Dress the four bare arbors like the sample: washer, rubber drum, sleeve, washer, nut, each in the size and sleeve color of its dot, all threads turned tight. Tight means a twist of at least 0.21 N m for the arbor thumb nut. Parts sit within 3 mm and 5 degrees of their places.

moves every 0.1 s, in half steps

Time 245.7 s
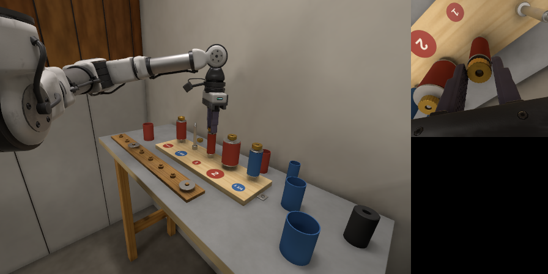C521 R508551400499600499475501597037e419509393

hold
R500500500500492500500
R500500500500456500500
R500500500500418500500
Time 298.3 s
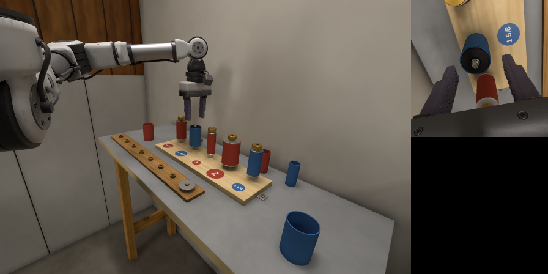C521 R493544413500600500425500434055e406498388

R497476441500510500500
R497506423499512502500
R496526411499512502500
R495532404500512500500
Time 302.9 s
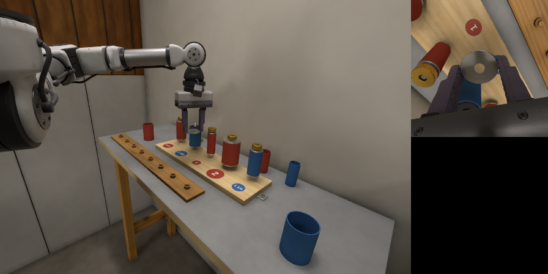C521 R493550397500600499408499461044e402501387

R505458600
R505470591500500500500
R504488575
R502508547
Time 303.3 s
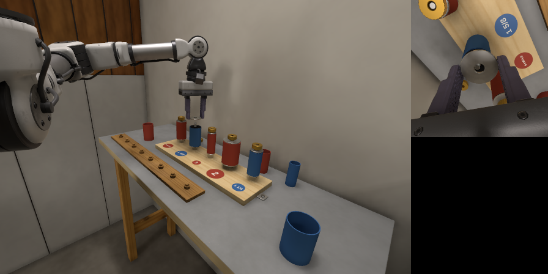C521 R493545415500600499408499461044e407499389

R503520521
R501516507
hold
hold
hold
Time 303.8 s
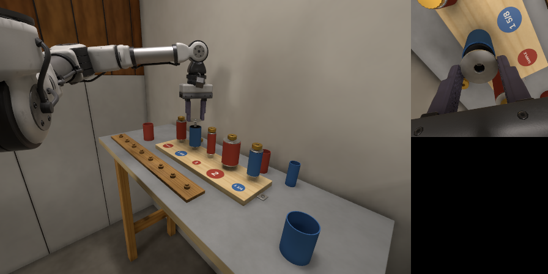C521 R493548416500600499408499461044e408500389

R501502498
R501506498502500501500
R501508498
R500508500
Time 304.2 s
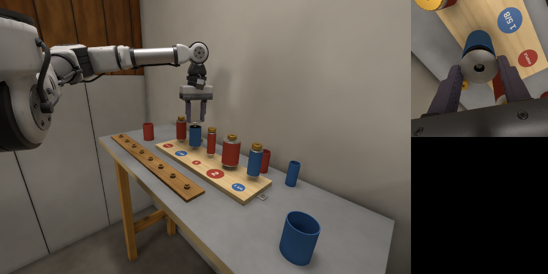C521 R493549416499600500408499461044e408501389

R500510500
R500512500
R500512500
R500510500
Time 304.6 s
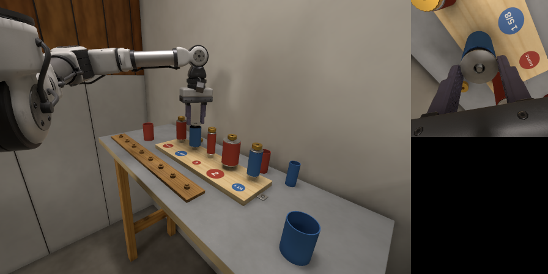C521 R493551416499600500408499461044e407502389

R500510500
R500508500
R500508500
R500506500
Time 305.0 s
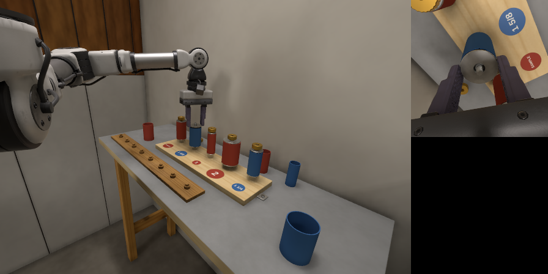C521 R493553416499600500408499461044e407503389

R500504500
R500502500
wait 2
R500500500501500498511
hold
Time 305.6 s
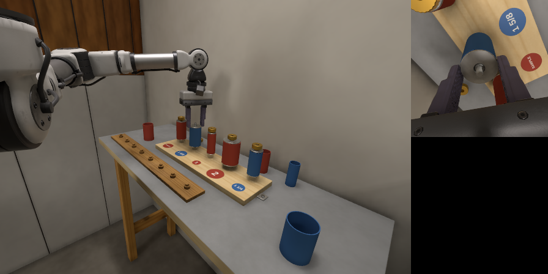C521 R493553416500600500408500461044e407503389

R500500500500500500500
hold
hold
hold
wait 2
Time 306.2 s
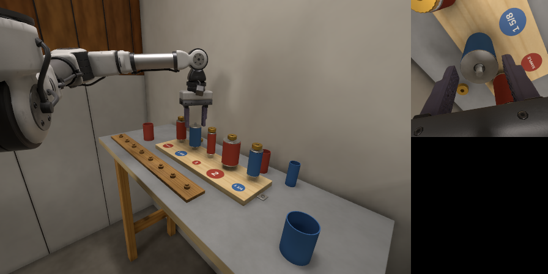C521 R493553416500600500408500461055e407503389

R501484503500502500500
R501470507500504500500
R503466521502516501500
R506474538504528502489
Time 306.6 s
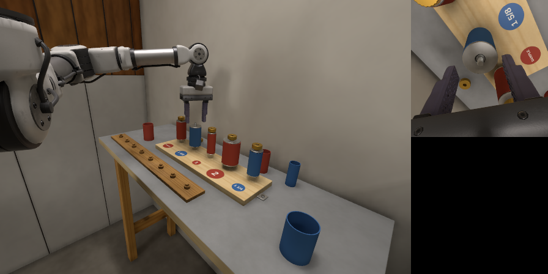C521 R494549418499600501406500466055e408501389

R507488550504536502500
R508500553506538501500
R508510553506538501500
R510514554506538501500
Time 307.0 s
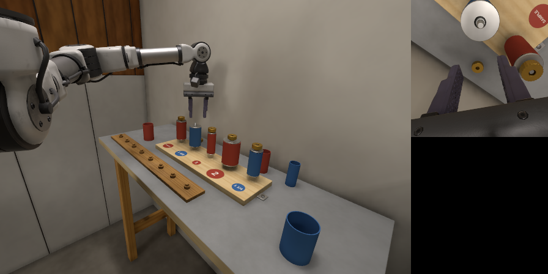C521 R495548429499600504400500492044e413501391

R509522555504538500500
R510532554505538498500
R508548553507538499500
R510564549507538499500
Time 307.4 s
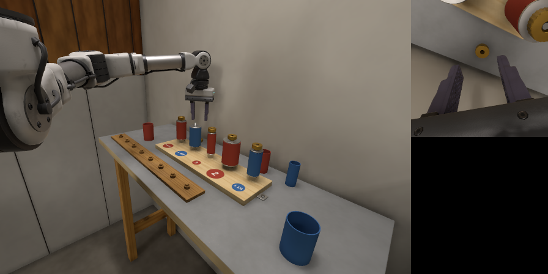C521 R497554441502600508402500521044e417505392

R506580538504530500500
R504584524503520499500
R503566512503510499500
R502540505503504499500
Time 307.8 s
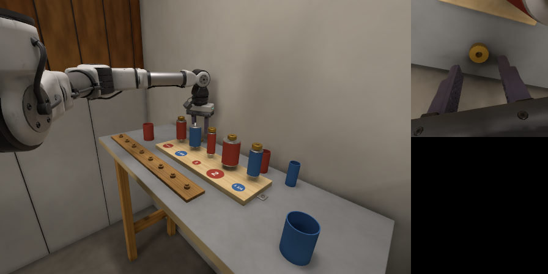C521 R498571447503600509407500536044e419513393

R500518500
R500506500500500500500
R500500500
hold
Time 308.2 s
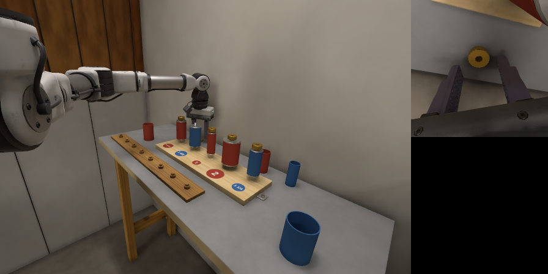C521 R498573447503599510407500537044e419514393

R500500500
R500508500
R501518498500502500500
R501526498
R500530500
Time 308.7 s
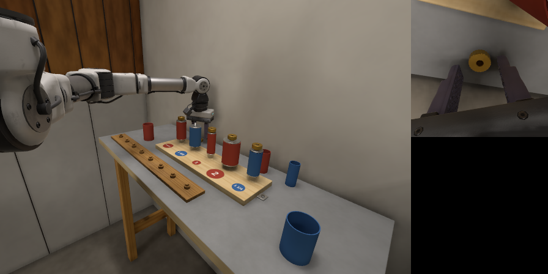C521 R499576447504599510407500538044e419516393

R500526500
R500516500
R500508500
hold
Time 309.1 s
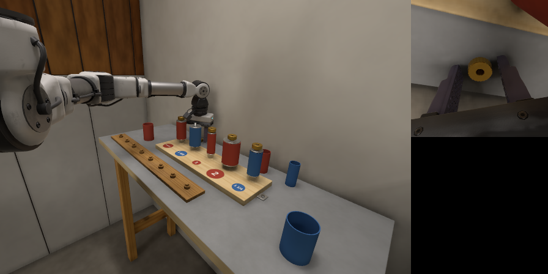C521 R499580447504599510407500538044e419518393

hold
R500500500500500500478
hold
hold
hold
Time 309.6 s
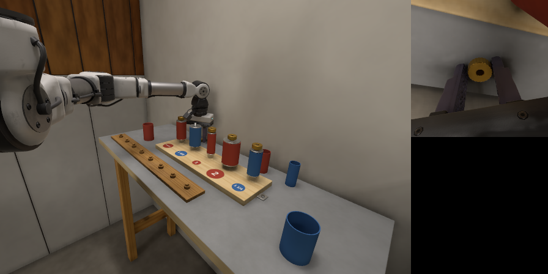C521 R498580447504599510407500538028e419518393

hold
hold
hold
R500500500500500500493
R500500500500500500504
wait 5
R500484500500498500500
R499464497500496500500
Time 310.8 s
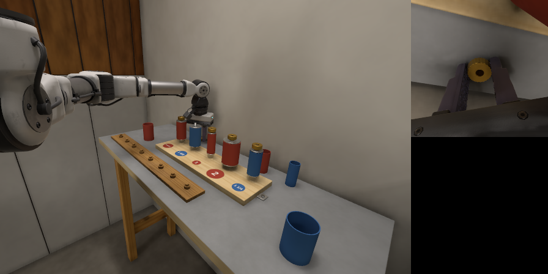C521 R498578447503599510407500537027e419517393

R497434488500490500500e491476500
R497412474500480500500
R494412462500470500500
R491422454500466500500
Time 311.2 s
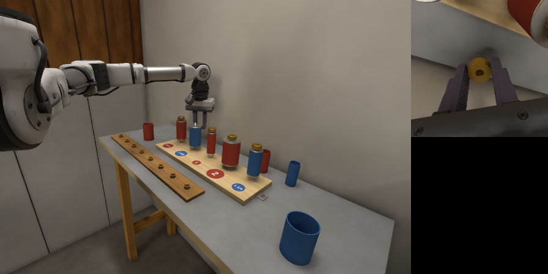C521 R498561440502599511402500521027e416510392

R491438449498464499500
R492448447497462501500
R490456446497460501500
R492462447500462500500
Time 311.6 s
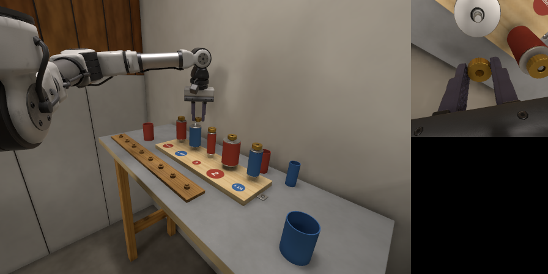C521 R496551431499599510400499496027e412503391

R492466447500462500500
R491470449500462500500
R491478454498466499500
R492488461498472499500
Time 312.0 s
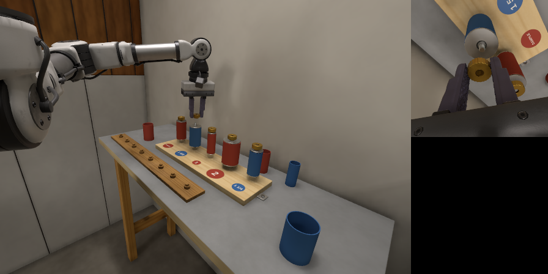C521 R494545419497599510406500467027e409498389

R495504473499482502500
R500514487499490502500
R500512496
hold
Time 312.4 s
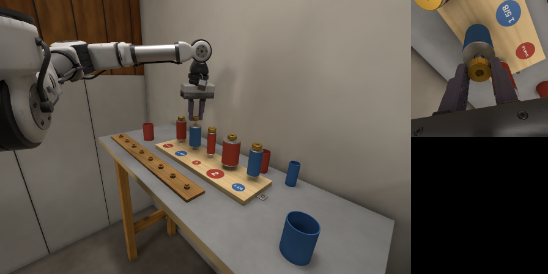C521 R493547416495599509408499461027e408498389

R500500500
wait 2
R499502502
R501504503501500498500
R502506501
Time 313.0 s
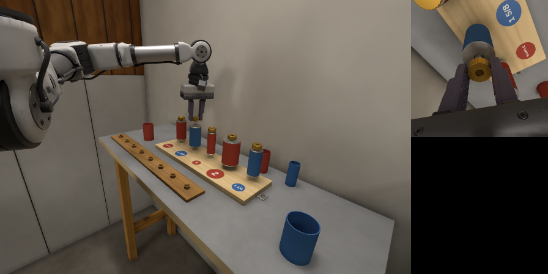C521 R494547416496599509408500461027e408499389

R500508500
R500508500
R500506500
R500506500
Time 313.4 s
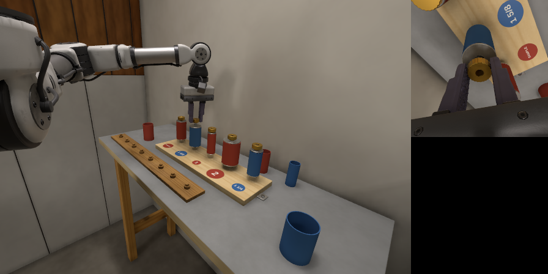C521 R494549416496599509408500461027e408500389

R500506500
R500508500
R500506500
R500504500
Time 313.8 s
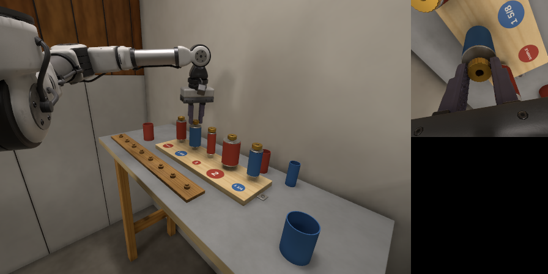C521 R493550416496599509408500461027e408500389

R500502500
hold
hold
R500504500500500500510
R500504500500500500508
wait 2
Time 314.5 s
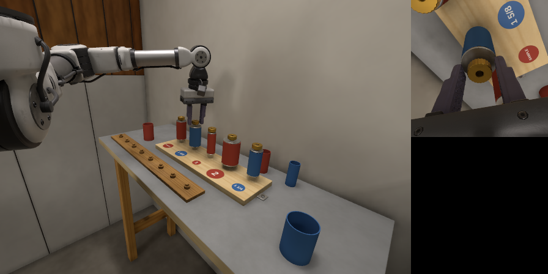C521 R493551416496599509408500461037e408500389

hold
R500498500
R500498500495500497500
R500498500486500493500
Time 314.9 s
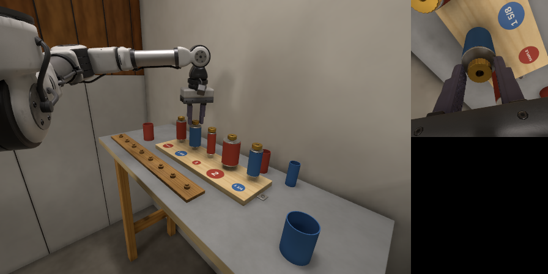C521 R493551416497600507408500461035e408501389

R500500500482476491500
R500500500489436495500
R500500500496406498500
R500500500500394500500
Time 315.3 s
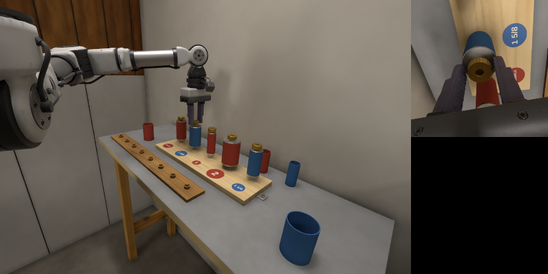C521 R494551416500600500438500421035e407502389

R500500500500392500500
R500500500500394500500
R500500500500394500500
R500500500500394500500
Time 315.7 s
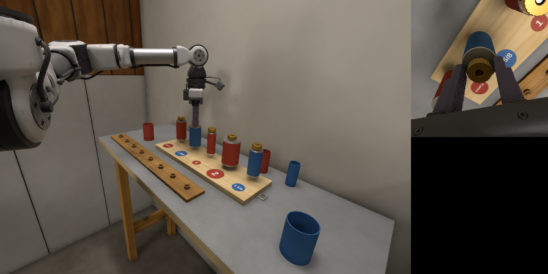C521 R494551416500600500512500401035e407498389

R500500500500394500500e501490498
R500500500500392500500
R500500500500392500500
R500498500500394500500
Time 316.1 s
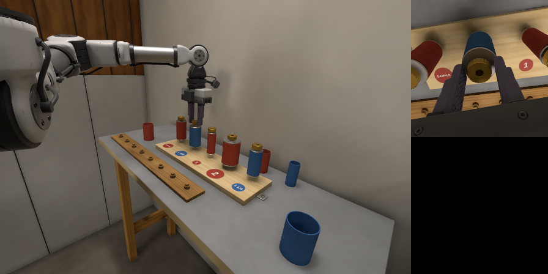C521 R494551416499600500579500438035e407495388

R500500500500418500500
R500500500500458500500
hold
hold
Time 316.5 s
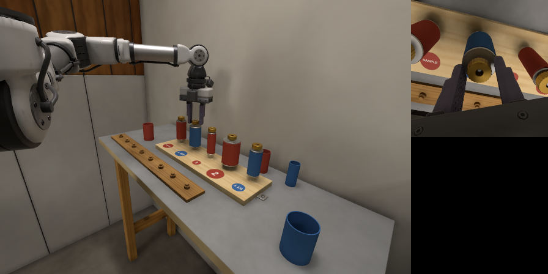C521 R493551416499600500593500463035e407493388

R500500500500500500487
hold
hold
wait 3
R500500500500502500494
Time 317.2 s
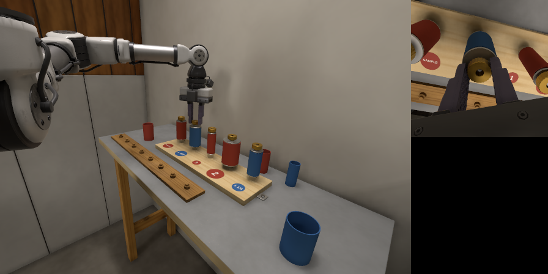C521 R493551416499600500593501463027e407493388

hold
R500500500500500500500
hold
hold
R500500500500544500500
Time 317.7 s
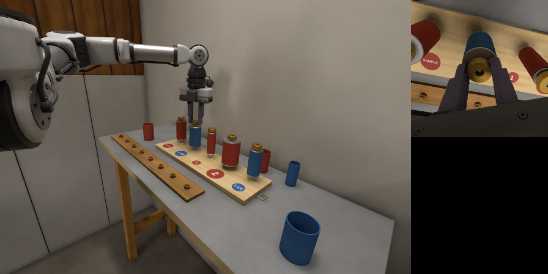C521 R493551416499600500592500460027e407493388

R500500500500586500500
R500500500500604500500
R500500500500606500500
R500500500500606500500
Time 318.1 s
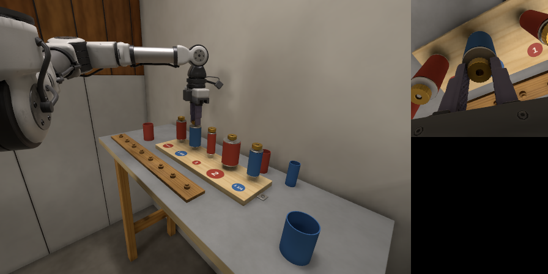C521 R493551416499600500538500408027e407496388

R500500500500606500500
R500500500500606500500
R500500500500606500500
R500500500500604500500
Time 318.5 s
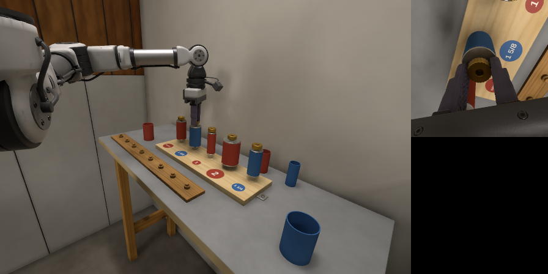C521 R494551416500600500463500407027e407499389

R500500500500606500500
R500500500500606500500
R500500500501606498500e501518503
R500500500501606498500
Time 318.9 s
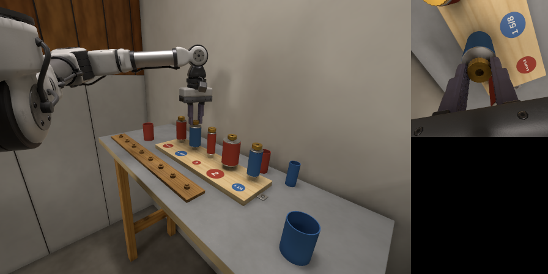C521 R493551416500600500408500460027e407503389

R500500500500606500500
R500500500500606500500
R500500500500606500500
R500500500500606500500
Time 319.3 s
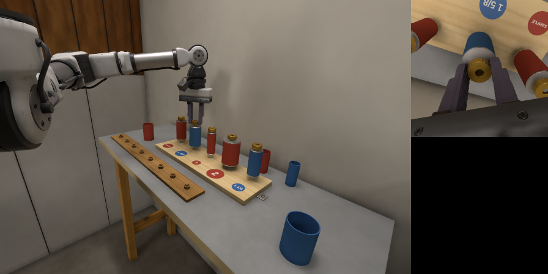C521 R493551416500600499407500536027e407505390

R500500500500606500500
R500500500500606500500
R500500500500598500510
R500500500501562498508
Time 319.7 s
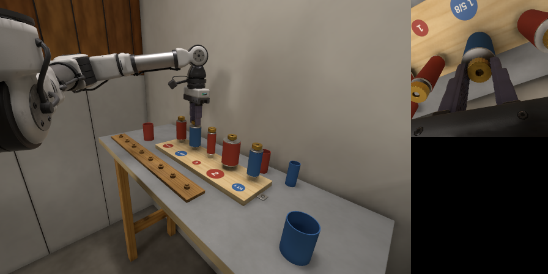C521 R493551416500600499454500589027e408507390

R500500500501524498500
R500500500500504500500
hold
hold
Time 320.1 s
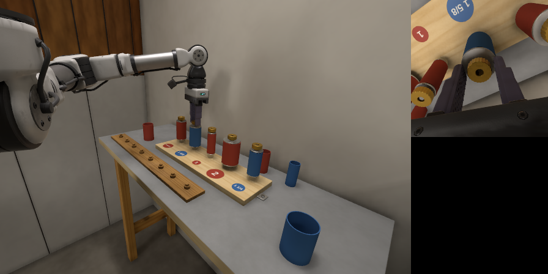C521 R493551416500600499458501591035e408507390

R500502500500492500500
R500500500500456500500
R500500500500418500500e500500500
R500500500500398500500
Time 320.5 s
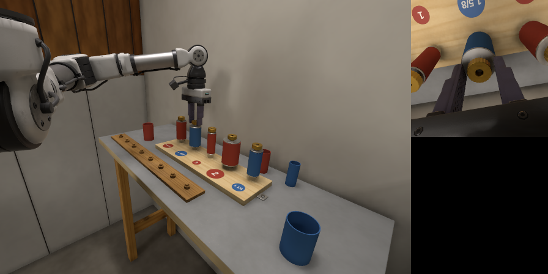C521 R493551416500600500426500567035e408507390

R500500500500394500500
R500500500500392500500
R500500500500392500500
R500500500500394500500
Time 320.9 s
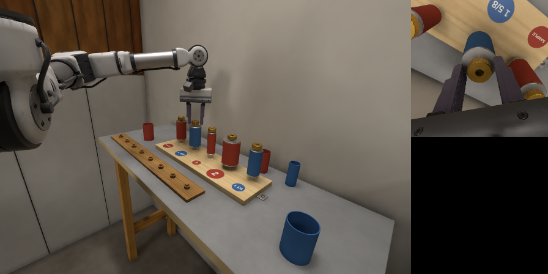C521 R493551416500600500400500494035e407505390

R500500500500394500500
R500500500500394500500
R500500500500394500500
R500500500501392498500
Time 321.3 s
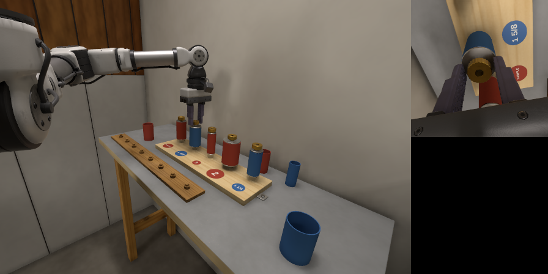C521 R494551416499600500433500425035e407502389

R500500500501392498500e498494499
R500500500500394500500
R500500500498394499500
R500500500500394500500
